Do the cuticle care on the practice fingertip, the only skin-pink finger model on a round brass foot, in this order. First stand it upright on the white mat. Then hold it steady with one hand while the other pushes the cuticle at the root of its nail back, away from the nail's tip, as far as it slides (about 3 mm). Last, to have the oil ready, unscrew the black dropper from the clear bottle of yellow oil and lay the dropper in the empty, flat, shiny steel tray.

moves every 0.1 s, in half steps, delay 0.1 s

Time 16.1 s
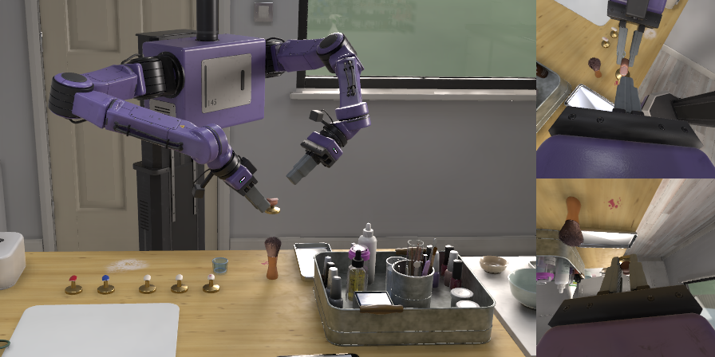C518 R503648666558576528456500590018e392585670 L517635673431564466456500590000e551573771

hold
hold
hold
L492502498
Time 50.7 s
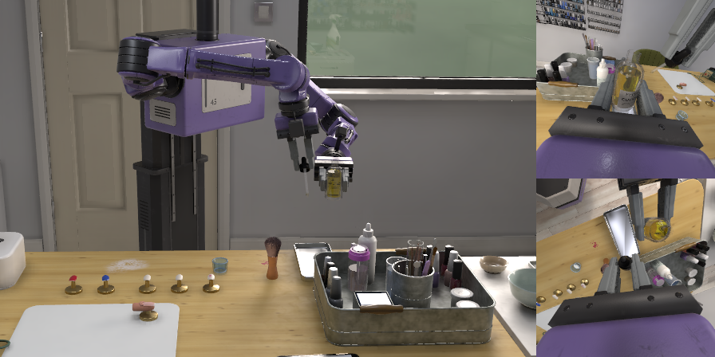C518 R526626663518598494598481498023e433562667 L549634669498509400400500502041e561629807

R520564509422462504500 L623472558500468500500e517498559
R522568509424462504500 L598476545500474500500e512500545
R521576511424462506500 L568484532498482500500e506500530
R519592511432466505500 L539490518e503502516
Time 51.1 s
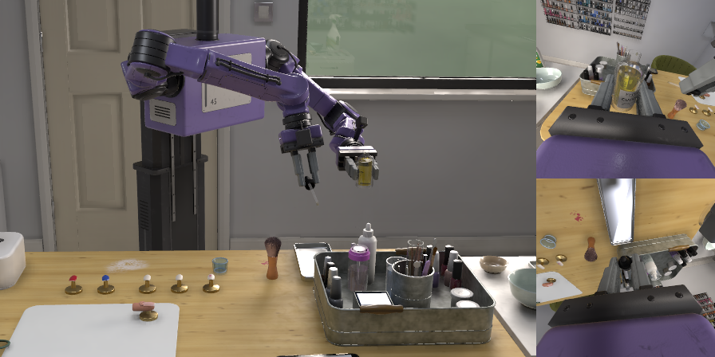C518 R530637665521588458596489525023e442559670 L566631678513509401401500486041e563628816

R516606509444472503500 L518494509500494500500
R510624507462482502500
R506636504478488501500
R502636504
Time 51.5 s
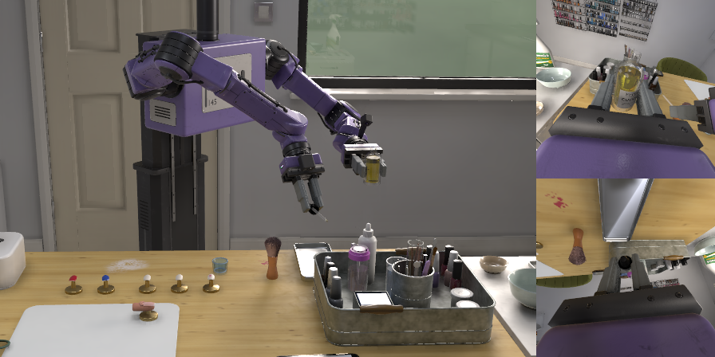C518 R532656666526575439592500539023e456564673 L569630679516509402401500484041e564628817

R500628502e542580502
R498604502e530572502
R498580502
R496558500
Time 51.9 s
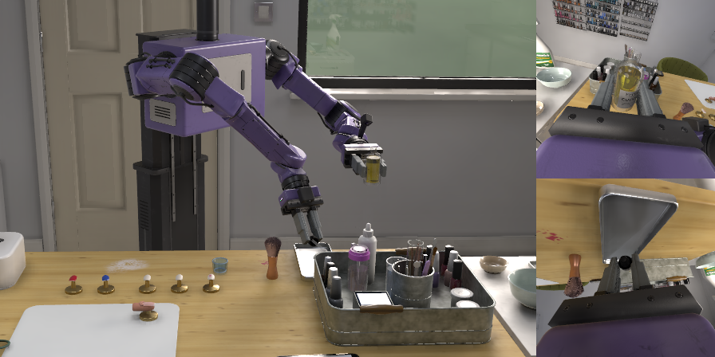C518 R532674666527574438592500540023e462576674 L569630679516509402401500484041e564628817

R496544500
R498528500 L500500500
R500514500500500500515
hold
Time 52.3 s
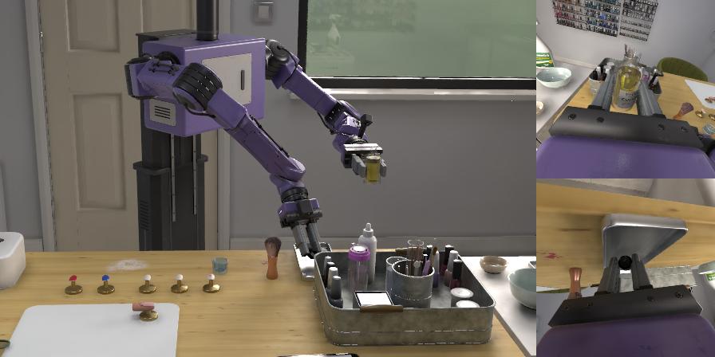C518 R532679666527574438592500540025e463579674 L569630679516509402401500484041e564628816

hold
hold
hold
hold
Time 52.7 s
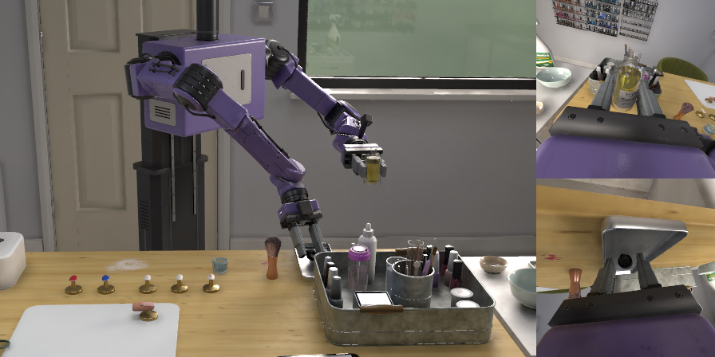C518 R532680666527574438592500540038e463580674 L569630679516509402401500484041e564628816

hold
hold
hold
R498498498
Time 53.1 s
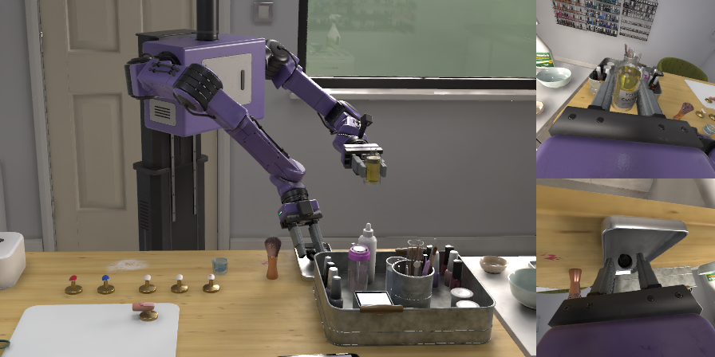C518 R532679666527574438592500540038e463580674 L569630679516509402401500484041e564628816

hold
hold
R500500500
hold
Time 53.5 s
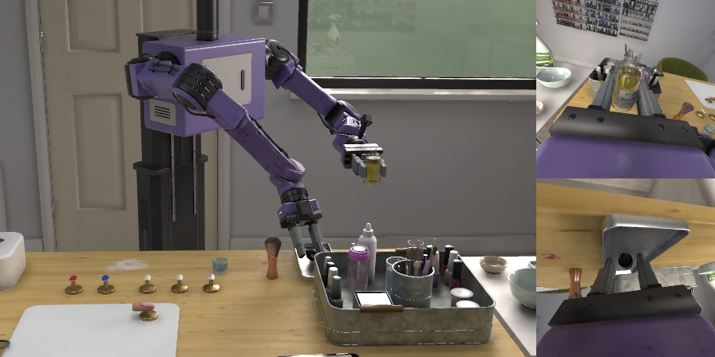C518 R532679666527574438592500540038e463579674 L569630679516509402401500484041e564628816

hold
R500488502
R498472504
R498442508
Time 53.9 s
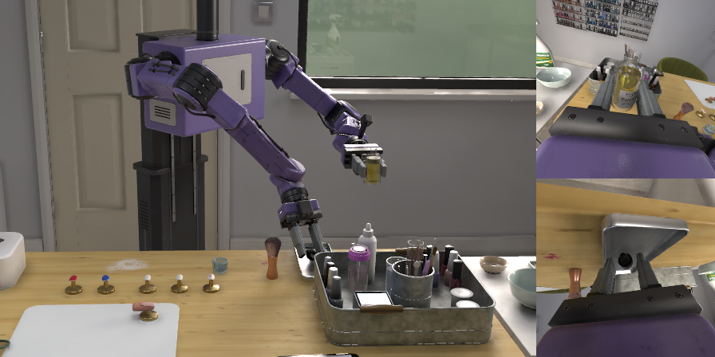C518 R532678666527574438592500540038e463578674 L569630679516509402401500484041e564628816

R497414512502504498500
R501392514508512494500
R507384516517522489500e458444490
R517390519533538478500e451464483
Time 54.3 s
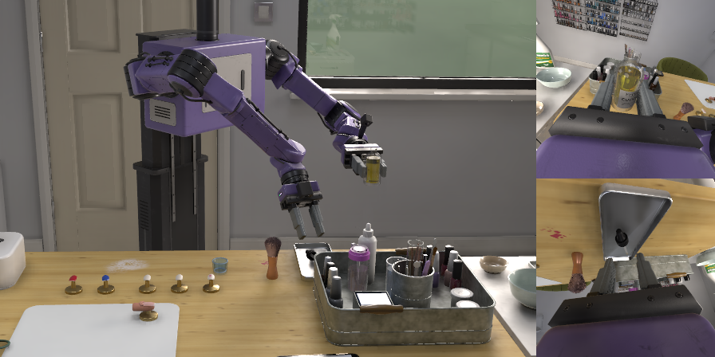C518 R532663668526576440593496536038e458569673 L569630679516509402401500484041e564628816

R527400521546552470500
R535408522554564463500
R541414524558568461500
R543418524560570461500 L500498500
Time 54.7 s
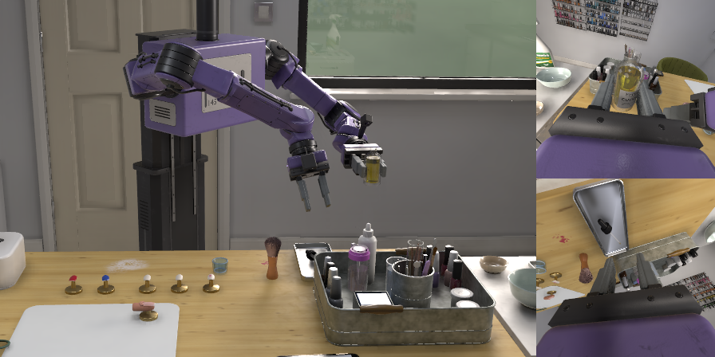C518 R537648672524585454596473501038e452567670 L569630679516509402401500484041e564628816

R543418524560568461500
R543416522560568459500
R545416522560568459500
R547416522560570459500
